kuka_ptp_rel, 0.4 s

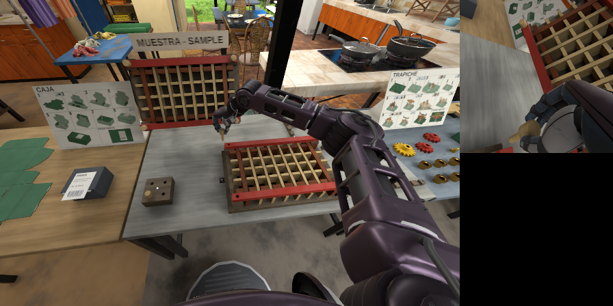R joints 81 32 -81 84 78 -56 6, 591 -40 188, 0 0 -100, 70 72 0, 15, tips 12 25 104, 20 52 106, 5 52 106, -8 35 47, -18 35 42. Torso joints 704. Base. Camera 128 -12 601, 64 -8 -76, -12 -99 0

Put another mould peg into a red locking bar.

PTP_REL {A1 -3.22, A2 1.14, A3 0.35, A4 -3.08, A5 0.73, A6 2.59, A7 -5.17}
GRIP(0.0)
